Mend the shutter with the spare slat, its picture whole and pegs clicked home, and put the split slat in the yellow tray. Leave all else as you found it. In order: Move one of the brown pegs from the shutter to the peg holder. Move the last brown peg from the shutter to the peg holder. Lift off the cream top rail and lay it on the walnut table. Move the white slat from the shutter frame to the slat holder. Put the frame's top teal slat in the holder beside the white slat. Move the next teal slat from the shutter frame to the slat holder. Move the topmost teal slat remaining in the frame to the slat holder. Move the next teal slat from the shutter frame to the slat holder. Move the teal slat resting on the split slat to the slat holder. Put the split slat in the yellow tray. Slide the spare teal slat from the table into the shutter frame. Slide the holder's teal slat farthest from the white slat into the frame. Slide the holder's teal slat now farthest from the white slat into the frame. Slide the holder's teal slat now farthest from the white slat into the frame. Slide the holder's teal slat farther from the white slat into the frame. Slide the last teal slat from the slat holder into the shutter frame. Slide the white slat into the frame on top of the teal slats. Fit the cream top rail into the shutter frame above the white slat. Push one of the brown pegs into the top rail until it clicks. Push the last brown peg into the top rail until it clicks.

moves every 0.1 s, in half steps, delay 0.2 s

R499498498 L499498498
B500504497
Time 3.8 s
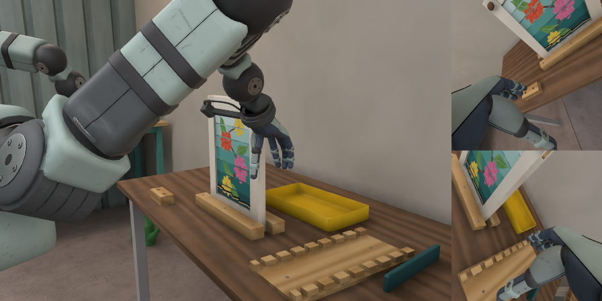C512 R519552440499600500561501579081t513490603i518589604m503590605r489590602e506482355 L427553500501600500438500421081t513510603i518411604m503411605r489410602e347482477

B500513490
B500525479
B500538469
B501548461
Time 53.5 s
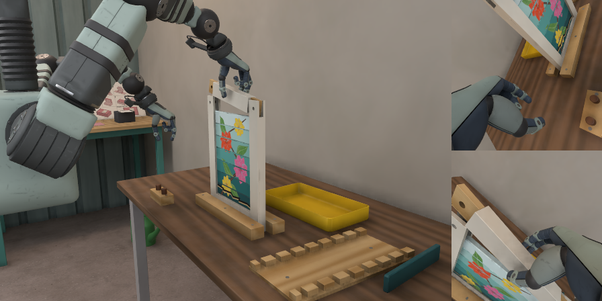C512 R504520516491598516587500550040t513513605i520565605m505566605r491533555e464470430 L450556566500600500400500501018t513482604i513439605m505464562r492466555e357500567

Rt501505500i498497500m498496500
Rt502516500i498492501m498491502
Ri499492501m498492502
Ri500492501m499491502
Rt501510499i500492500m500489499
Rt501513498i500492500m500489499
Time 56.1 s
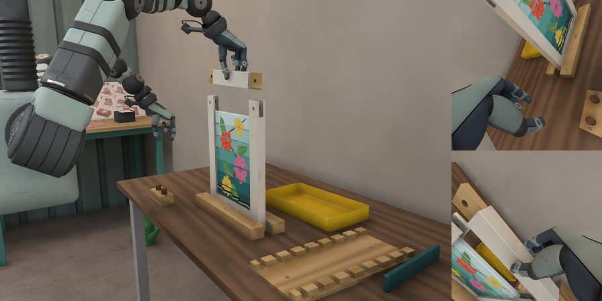C512 R504508516500600500587500550019t513525606i519556608m503556609r491533555e451469441 L449556566500600500400500501018t513482604i513439605m505464562r492466555e357500567

hold
R497500498
hold
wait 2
R485500479
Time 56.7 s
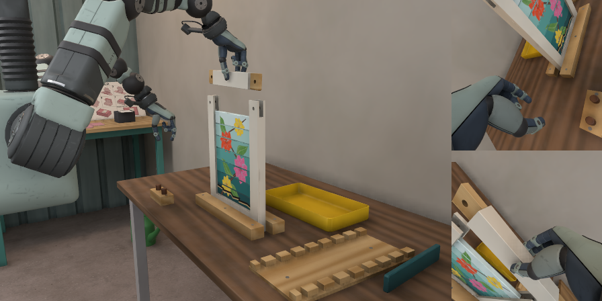C512 R503508516500600500587500550019t513525606i519556608m503556609r491533555e451469441 L449556566500600500400500501018t513482604i513439605m505464562r492466555e357500567

R470504460
R454514444
R448530435
R457558446
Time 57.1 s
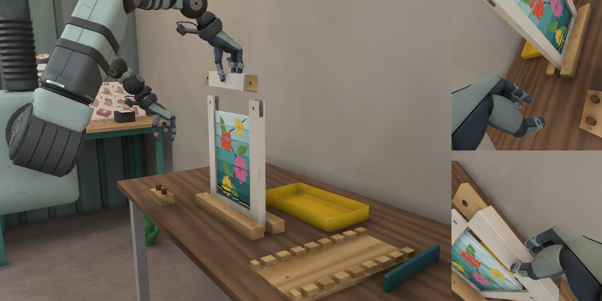C512 R499509512500600500587500550019t513525606i519556608m503556609r491533555e452466436 L450557567500600500400500501018t513482604i513439605m505464562r492466555e357500567

R472582464e539508464
R481598479
R487602483
R487600483
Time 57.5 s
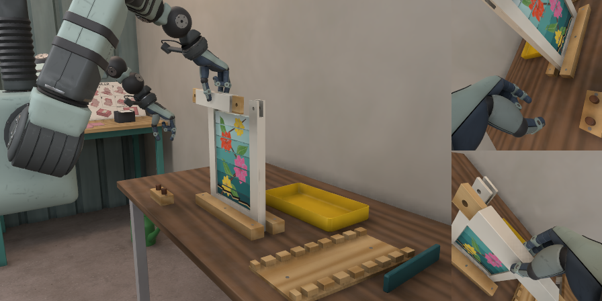C512 R491523502500600500587500550019t513525606i519556608m503556609r491533555e456464423 L449556566500600500400500501018t513482604i513439605m505464562r492466555e357500567

R487598483
R487598483
R488600486
R491602486
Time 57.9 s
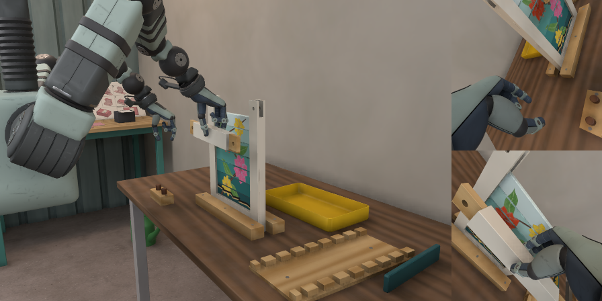C512 R489545499500600500587500550019t513525606i519556608m503556609r491533555e464468423 L449556566500600500400500501018t513482604i513439605m505464562r492466555e357500567

R492600487e534540542
R491600486e533546546
R489600487e529550548
R489596487
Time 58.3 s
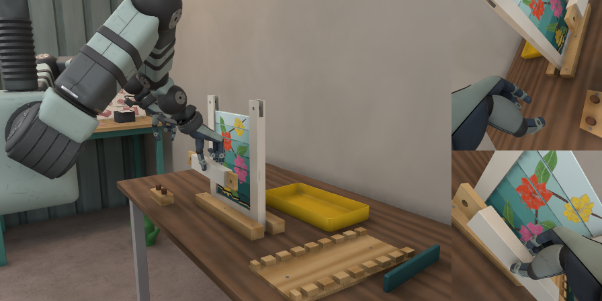C512 R487567496500600500587500549019t513525606i519556608m503556609r491533555e470475431 L450556566500600500400500501018t513482604i513439605m505464562r492466555e357500567

R491588489
R493570490
R496548492 L500498497
R499522494
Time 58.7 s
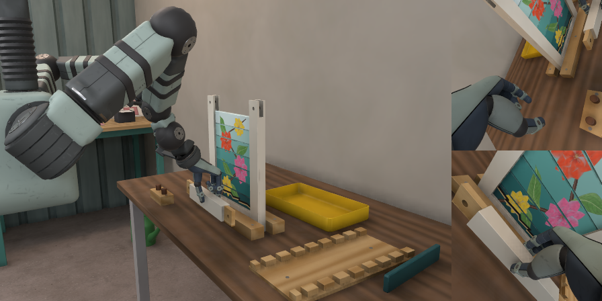C512 R485588494499600500587500549019t513525606i519556608m503556609r491533555e475485441 L450556566500600500400500501018t513482604i513439605m505464562r492466555e357500567

R498506496
hold
hold
hold
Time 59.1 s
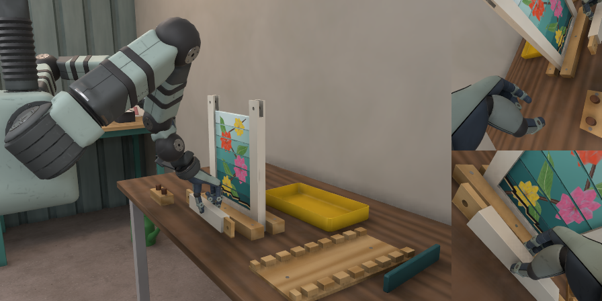C512 R484592493500600500587500549019t513525606i519556608m503556609r491533555e477489444 L450556566500600500400500501018t513482604i513439605m505464562r492466555e357500567

hold
R501496498
hold
R500496500
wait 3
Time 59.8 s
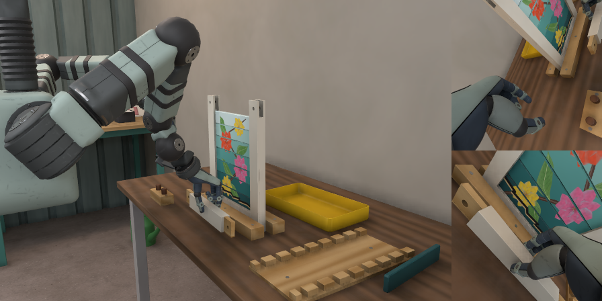C512 R485592494500600500587500549019t513525606i519556608m503556609r491533555e476489444 L450556566500600500400500501018t513482604i513439605m505464562r492466555e357500567

R491506486499498494500
R481512476497498490500
R481520479499498492500
R491522489
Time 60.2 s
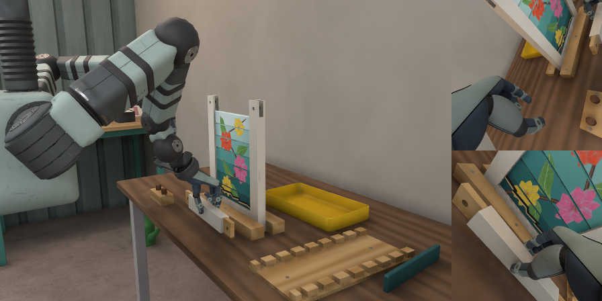C512 R484593492502600500587498550019t513525606i519556608m503556609r491533555e476489445 L450556566500600500400500501018t513482604i513439605m505464562r492466555e357500567

R498516493498500499500
hold
hold
hold
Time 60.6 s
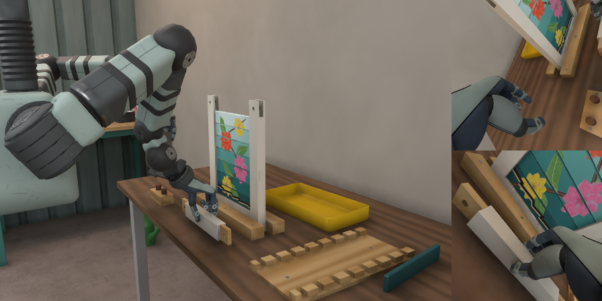C512 R482597490505600498586497550019t513525606i519556608m503556609r491533555e474492449 L450557566500600500400500501018t513482604i513439605m505464562r492466555e357500567

R505504506
R515510513502500501500
R515516511
R511516505
R503510502
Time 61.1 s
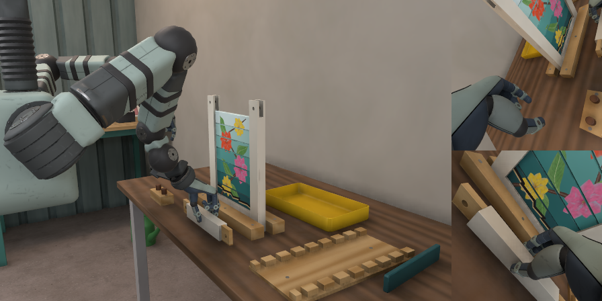C512 R483598492505600499586497551019t513525606i519556608m503556609r491533555e475493450 L449556566500600500400500501018t513482604i513439605m505464562r492466555e357500567

hold
hold
hold
Rt498504498i499493498m501491497
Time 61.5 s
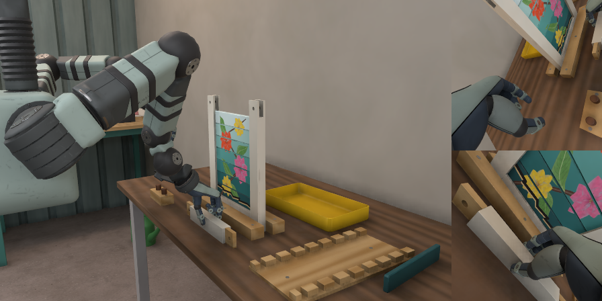C512 R485600493504600499586497550019t513525606i519556608m503556609r491533555e476495450 L450556566500600500400500501018t513482604i513439605m505464562r492466555e357500567

R500502497t499501499i500497499m500497499
Rt500501500i500501500m500501500
Rt501502500
R500496497t501501500i500502500m500502500
R500490497i499502500m500502500
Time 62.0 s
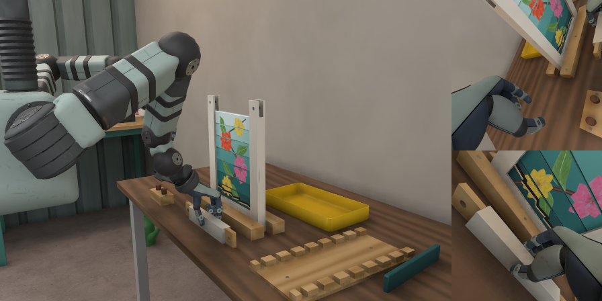C512 R485600493504600499586497550022t512522606i519557608m503556609r491533555e476495451 L450556566500600500400500501018t513482604i513439605m505464562r492466555e357500567

R498472499t500498500i499504500m499504500
R498450499t500496499i499504499m500503498e497468473
R499424502t500497498i501501498m502501497
R502406504t500500499i502498498m502498497
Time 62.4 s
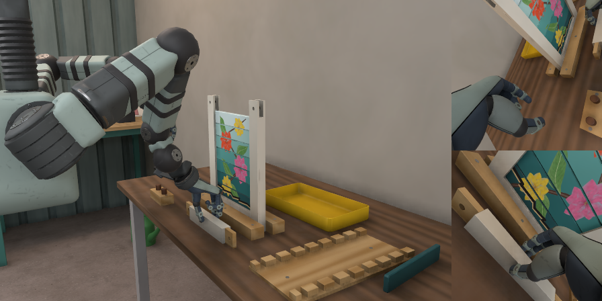C512 R485597493504600499586497551026t513522606i518560608m502560609r491533555e475493449 L450557567500600500400500501018t513482604i513439605m505464562r492466555e357500567

R505396511500500503500t500502499i502497499m502497498
R504394515i501497500m501497499
R505394516500502503500i500498500
R507394515
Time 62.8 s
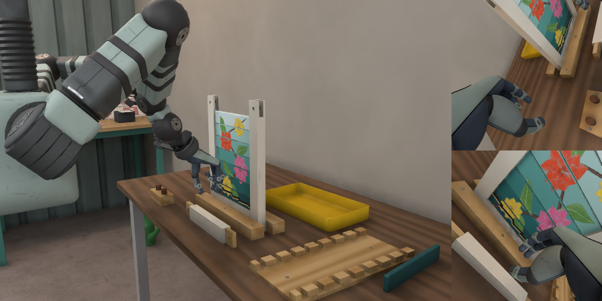C512 R485577495503600499586498550025t513521605i520558606m505558606r491533555e472481439 L450556566500600500400500501018t513482604i513439605m505464562r492466555e357500567

R507394515502500501500e480466460
R505394516502500504500
R504394515
R505396516
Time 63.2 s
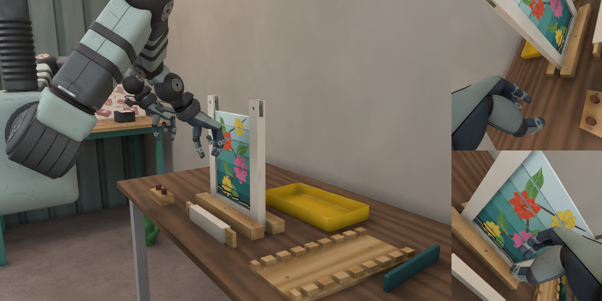C512 R487554499502600500586498550023t513522604i520557606m505557606r491533555e466472429 L450556566500600500400500501018t513482604i513439605m505464562r492466555e357500567

R512398521502500501500
R523406527
R548432540
R567464551500502500500
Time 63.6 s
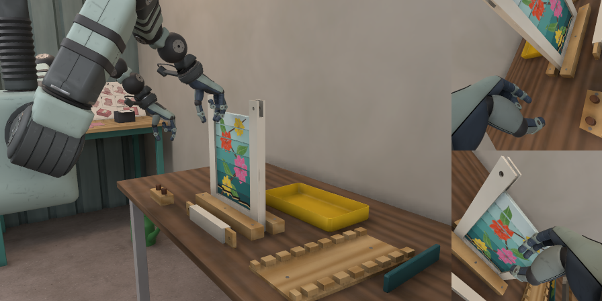C512 R489532504500600500587499550023t513522604i520557606m505557606r491533555e460466425 L449556566500600500400500501018t513482604i513439605m505464562r492466555e357500567

R566506548
R553536536
R530548517
R508542503
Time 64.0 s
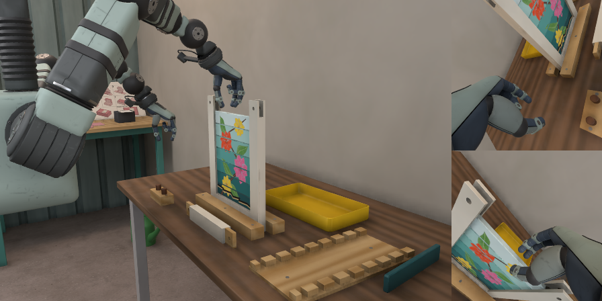C512 R502528514500600500587500550022t513522604i520557606m505557606r491533555e459469435 L450557567500600500400500501018t513482604i513439605m505464562r492466555e357500567

R498524496
hold
hold
hold
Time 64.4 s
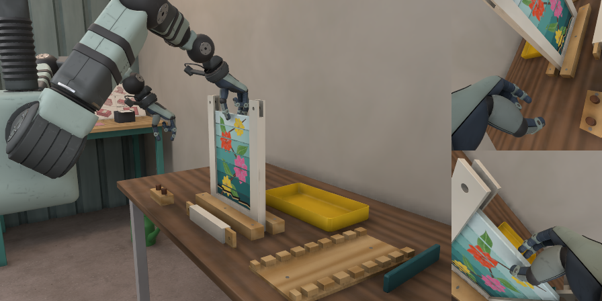C512 R504535516500600500587500549022t513522604i520557606m505557606r491533555e463473438 L450556566500600500400500501018t513482604i513439605m505464562r492466555e357500567

R500502497t500501500i500496500m500498500
R500504497t500504500i500493500m500494500
hold
R498502496t499504500i500493499m500494499
R498504496t499504500i500493499m500494499
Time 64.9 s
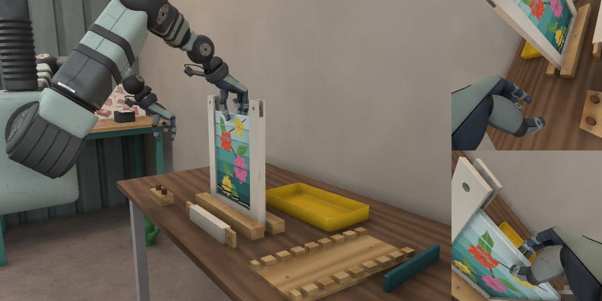C512 R504536516500600500587500549019t513523604i520554606m505555606r491533555e463473438 L450556566500600500400500501018t513482604i513439605m505464562r492466555e357500567

Rt500504500i500494500m500495500
R500502497t500504500i500499500m500496500
Rt500502499i500498499m500500499
Rt501506498i499496498m500498498r500501499
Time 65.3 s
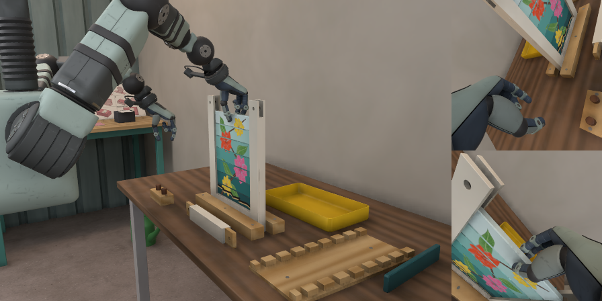C512 R504536516500600500587500549008t512527605i520547606m505548605r491533555e463473438 L450556566500600500400500501018t513482604i513439605m505464562r492466555e357500567

Rt501510497i499494498m500497498r500500497
R500498497t501511496m500496498
R500496497i498493497m500495498r500500498
R500494497r500500498
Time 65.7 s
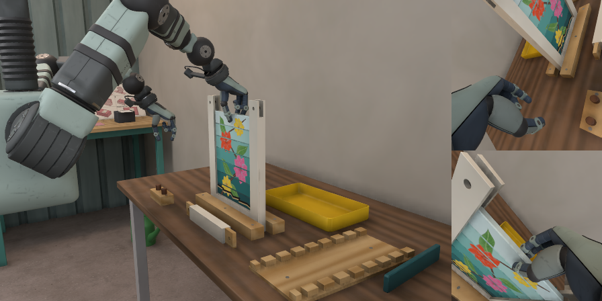C512 R504537516500600500587500549007t513528604i520547606m505547605r491534554e463473438 L450556566500600500400500501018t513482604i513439605m505464562r492466555e357500567

R498490496r500500498
R498472496t501511497r500500498
R498448496
R498420496r500501498
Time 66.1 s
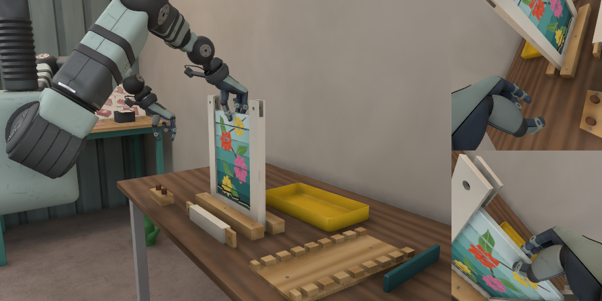C512 R504536516500600500587500549006t512528604i519546605m505547604r491534552e463473438 L450557566500600500400500501018t513482604i513439605m505464562r492466555e357500567

R499402494
R508396486
R520406473i499493498r500501498
R543440447
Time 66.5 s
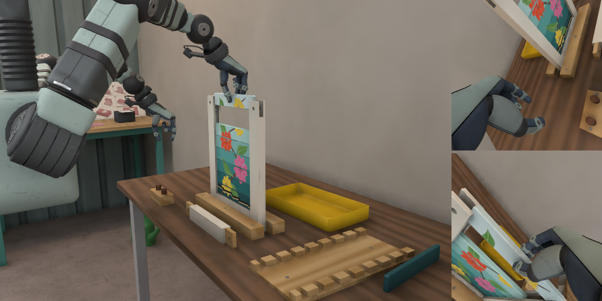C512 R504521516500600500587500549006t512528604i519546605m505547605r491534549e457469438 L450556566500600500400500501018t513482604i513439605m505464562r492466555e357500567

R563478424e532498456
R575498411e544502443
R575502411e539502447
R573500414e534504450
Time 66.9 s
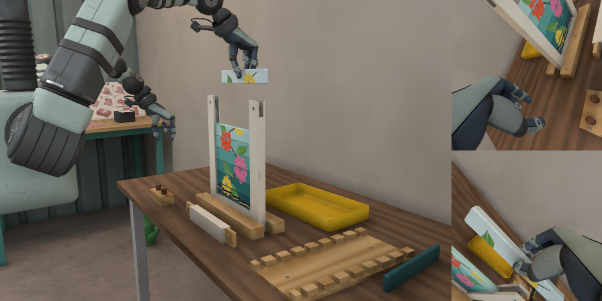C512 R512507506501600500587499550006t512528604i520546606m505547605r491535548e457467433 L449557567500600500400500501018t513482604i513439605m505464562r492466555e357500567

R570500415500500500500e532506456
R573500414e531510461
R573500414
R574504416
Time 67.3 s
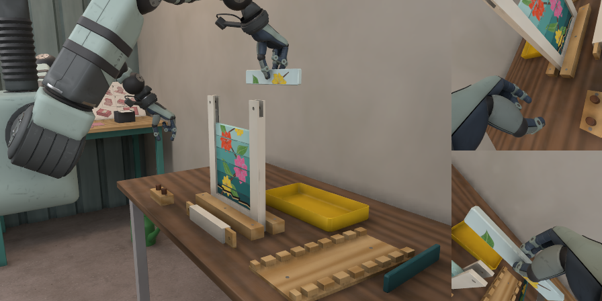C512 R529508488500600500587500550006t512528604i520546606m505547605r491535547e464468421 L450556566500600500400500501018t513482604i513439605m505464562r492466555e357500567

R573510417
R571526423498500499500
R569544429
R564566443
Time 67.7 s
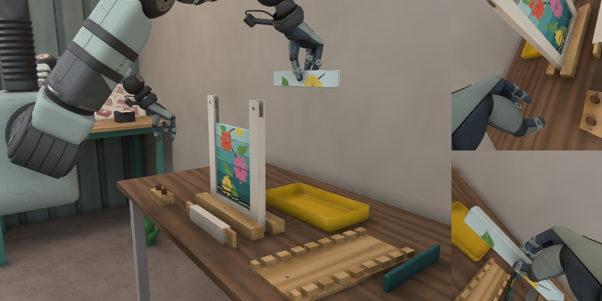C512 R545509471500600501587500550006t512528604i520546606m505547605r491535547e470471413 L450556566500600500400500501018t513482604i513439605m505464562r492466555e357500567

R558582458500500500500
R546594474
R538600486
R533604489
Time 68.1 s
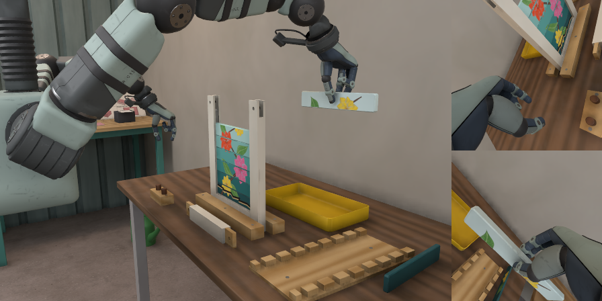C512 R559522459500600500587500550006t512528604i520546606m505547605r491535547e479478408 L450556566500600500400500501018t513482604i513439605m505464562r492466555e357500567

R531604491
R532604494
R532602494
R530604492e538566508
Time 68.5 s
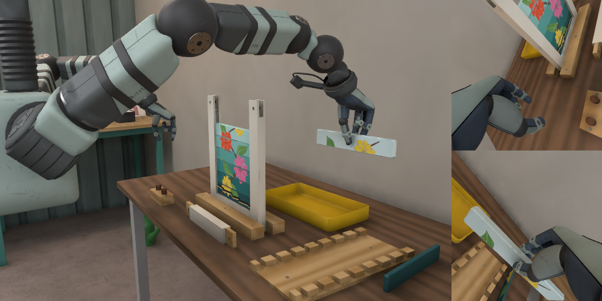C512 R567544456500600500587500550006t512528604i520546606m505547605r491535547e487487406 L450556566500600500400500501018t513482604i513439605m505464562r492466555e357500567

R529604491
R522604494
R514598498
R507576498
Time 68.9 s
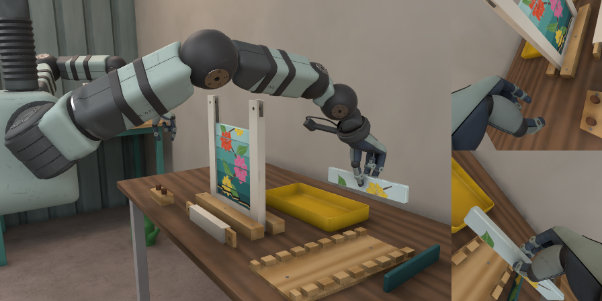C512 R574567455500600500587500550006t512528604i520546606m505547605r491535547e494500407 L450556566500600500400500501018t513482604i513439605m505464562r492466555e357500567

R501552498
R498526499
hold
hold
